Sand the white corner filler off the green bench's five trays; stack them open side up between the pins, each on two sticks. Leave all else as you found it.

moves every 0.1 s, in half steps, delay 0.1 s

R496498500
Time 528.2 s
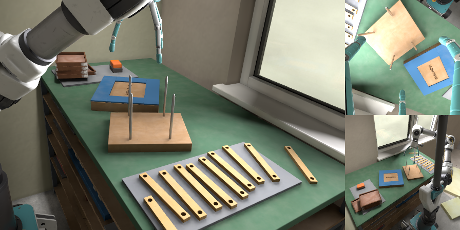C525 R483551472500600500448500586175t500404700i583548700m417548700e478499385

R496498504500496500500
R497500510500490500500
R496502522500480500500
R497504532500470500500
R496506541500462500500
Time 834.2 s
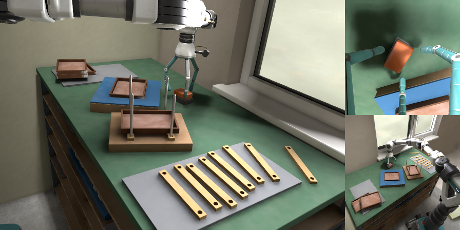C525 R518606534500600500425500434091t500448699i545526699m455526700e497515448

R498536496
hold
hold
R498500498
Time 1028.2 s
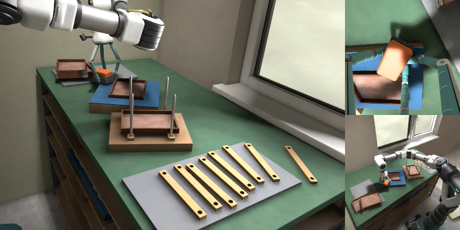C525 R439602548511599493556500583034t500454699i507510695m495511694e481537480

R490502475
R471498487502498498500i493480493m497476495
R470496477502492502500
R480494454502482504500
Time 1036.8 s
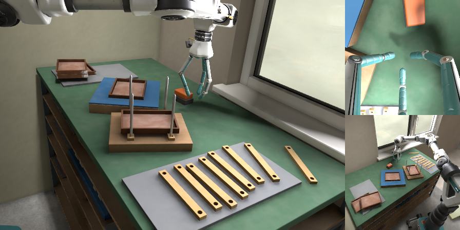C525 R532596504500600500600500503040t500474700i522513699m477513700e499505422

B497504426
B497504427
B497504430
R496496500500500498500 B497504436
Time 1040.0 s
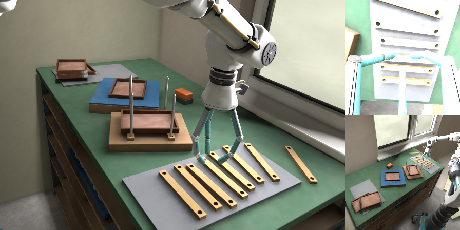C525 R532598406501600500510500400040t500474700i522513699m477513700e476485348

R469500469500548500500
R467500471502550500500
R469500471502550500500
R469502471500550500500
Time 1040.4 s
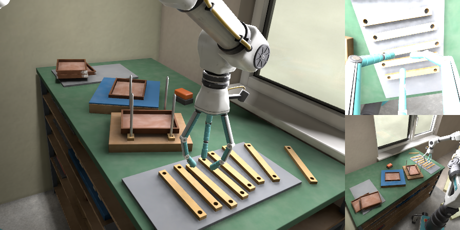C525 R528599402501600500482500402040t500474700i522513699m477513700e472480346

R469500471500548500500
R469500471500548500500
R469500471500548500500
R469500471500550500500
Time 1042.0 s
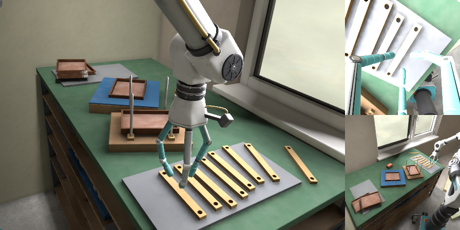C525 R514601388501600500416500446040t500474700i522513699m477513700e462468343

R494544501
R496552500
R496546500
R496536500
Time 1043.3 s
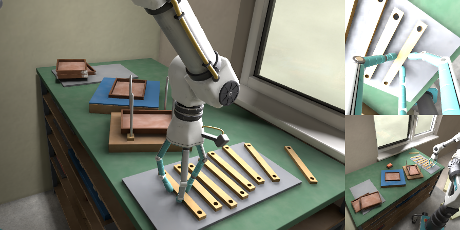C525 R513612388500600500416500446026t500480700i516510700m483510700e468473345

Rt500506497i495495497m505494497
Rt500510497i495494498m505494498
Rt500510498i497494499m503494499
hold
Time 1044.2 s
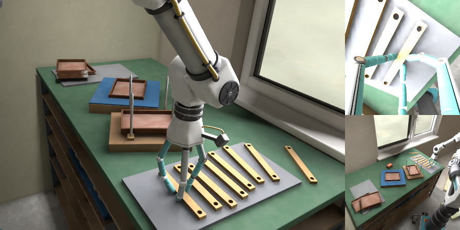C525 R513612388500600500416500446021t500480700i513509699m487509699e468473345

R496456504500502500500
R496424518502504500500i499493499m501493498
R495400537502508500500
R495384557500512500500
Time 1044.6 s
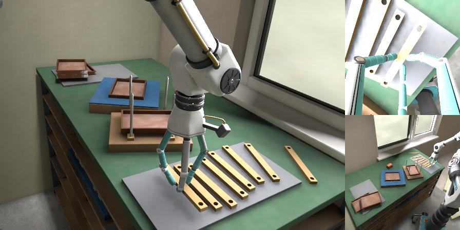C525 R513604389500600500415500448021t500480700i513508699m487508699e465470345

R494378571500516500500i494496497m506495497
R493378579500518500500
R493378581500518500500e488464523
R492382587500518500500t500509497i498494499m503494499
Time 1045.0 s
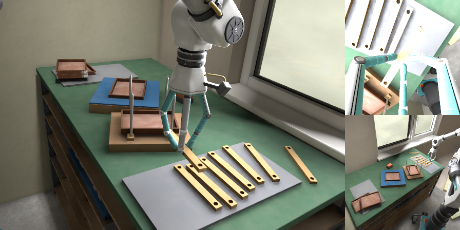C525 R513585400500600500411500455018t500480700i510509697m490509697e461461347

R492390595500518500500
R492408609500518500500
R491430621500518502500
R490458633500518502500
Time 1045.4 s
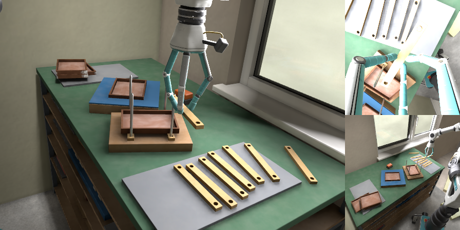C525 R512568416500600500406500465018t500480700i510509698m490509698e459454353

R491478641502518500500i499493499m501493499
R491492643502518500500
R489496644502518500500
R488498638502518500500i496496498m503496498
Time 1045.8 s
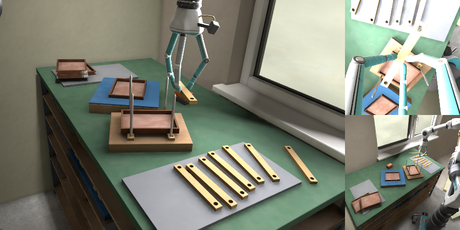C525 R511564440500600499403500475018t500480700i510508698m490508698e467452368

R489496627502516500500
R491496603502512500500
R491496577502508500500i498494499m503494499
R494498545
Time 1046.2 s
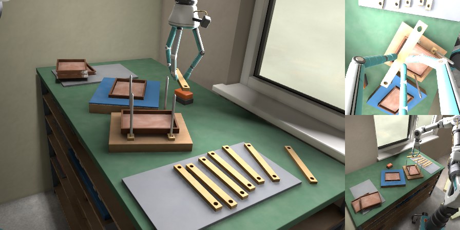C525 R510564460500600499401499483018t500480699i509509698m490509698e472452386

hold
hold
hold
hold
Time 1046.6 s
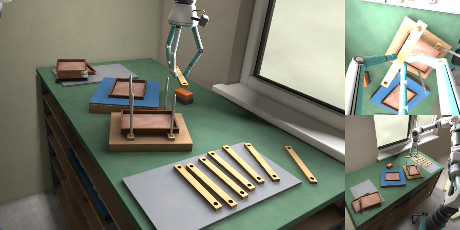C525 R510564464500600500401500484018t500480699i510509698m491509698e473453391

hold
hold
R496496496
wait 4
R482506496500502500500
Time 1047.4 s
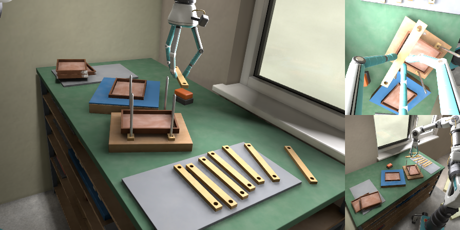C525 R510564464500600500401500484018t500480699i510509698m491509698e473453390

R467514493
R461524491
R465530493e502500504
R478532496e507506507
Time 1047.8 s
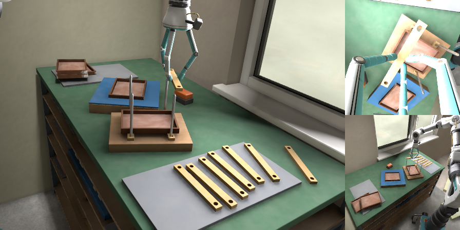C525 R505567463500600500401500485018t500480699i510509698m491509698e473452390

R488530497
R494526499
R496522498
R496514498
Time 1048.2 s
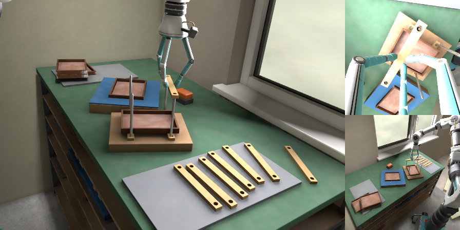C525 R504572463499600500401499485018t500480699i510509698m491509698e473452391

hold
hold
R498498498
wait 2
R498512498
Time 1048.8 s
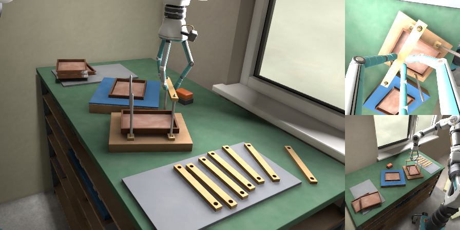C525 R504574463499600500401499485018t500480699i510509698m491509698e474453392

R498530500
R496554500
R498572500
R498584498
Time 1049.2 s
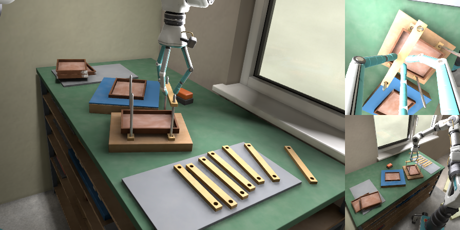C525 R504580463499600500401499485018t500480699i510509698m491509698e475455393

R498588498
R496578498
R496564498
R496546498
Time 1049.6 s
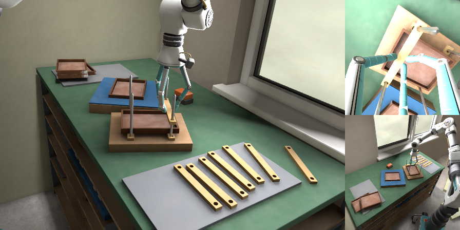C525 R504594463499600500401499485018t500480699i510509698m491509698e480461398

R498532498
R498516498502500498500
hold
hold
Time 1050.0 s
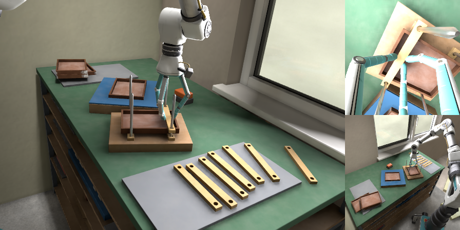C525 R504600463500600500401500485018t500480699i510509698m491509698e482464400

hold
hold
Rt500506499i498496499m502496499
Rt500502500i499499500m501499500
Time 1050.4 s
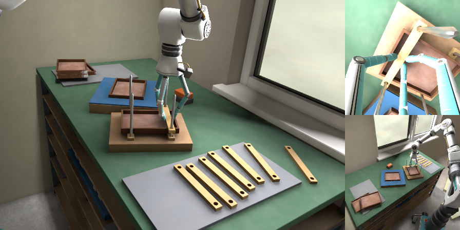C525 R504600463500600501401500485018t500480699i510509698m491509698e482464400

Rt500499500i501500500m499500500
Ri501501500m499500500
Rt500498500i502501500m498501500
Rt500498500i503501500m497501500
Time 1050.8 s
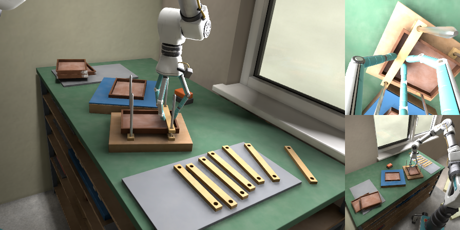C525 R504600463500600501401500485021t500478700i510510698m490510698e482464400

Rt500494499i507503500m492503500
Rt500496500i508502501m491503501
Rt500499500i507502501m493502501
Ri505500501m496500501
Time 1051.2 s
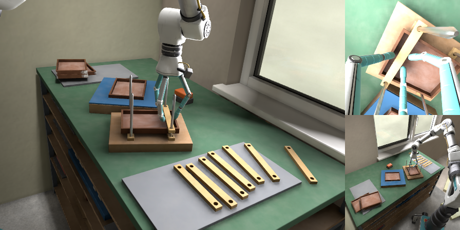C525 R504600463500600501401500485035t500473700i518512699m481513699e482464400

hold
Rm498500500
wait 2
R498478500t500499500i501501500
R498454500m499500500
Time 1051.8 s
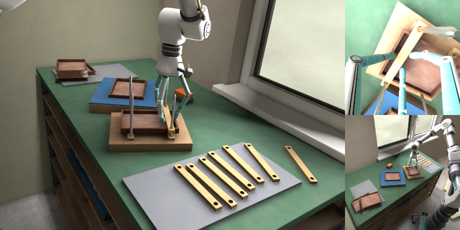C525 R504600463500600501401500485038t500475700i521512699m478513699e482464400

R496418500i501501500
R496390498
R496368498
R499360492
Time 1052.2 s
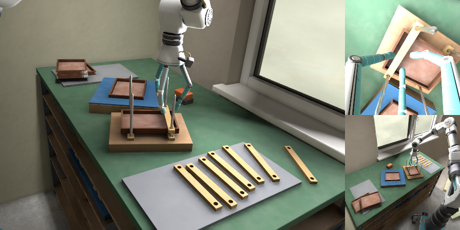C525 R504589463500600501401500485040t500474700i522513699m477513699e479459396

R507372465498496500500
R516392434498490500500
R527430399498486502500
R533466377500482500500
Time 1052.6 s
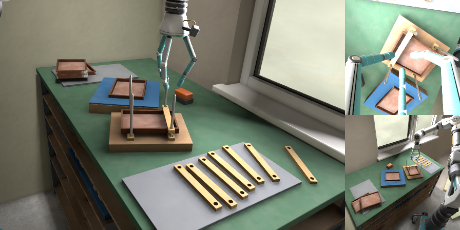C525 R505568459500600500401501483040t500474700i523513699m477513699e472451386

R538500366500480500500
R538520362500478500500
R536540366498478500500
R533556373498478500500
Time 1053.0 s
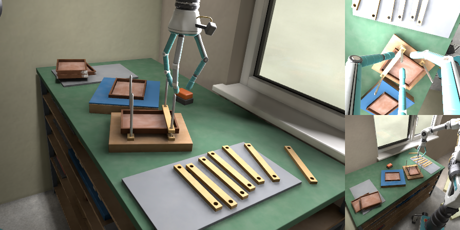C525 R511566438500600501404500473040t500474700i523513699m477513699e468454367

R532576383498478498500
R528588391498478498500
R527596395498478498500
R527598399498480500500
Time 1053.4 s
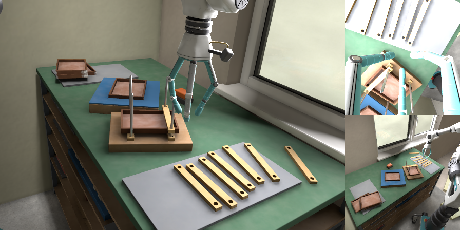C525 R517577418500600501408500461040t500474700i523513699m477513699e467460356

R525596403498480500500
R524590411500482498500
R518572428500484498500
R513552447500488498500
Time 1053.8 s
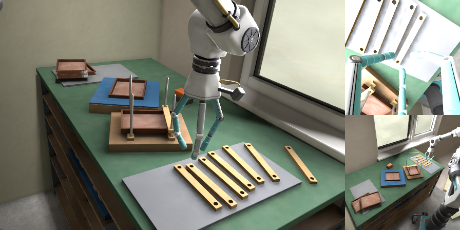C525 R522593402499600501413500450040t500474700i523513699m477513699e468468350

R505528469
R503512486
hold
hold
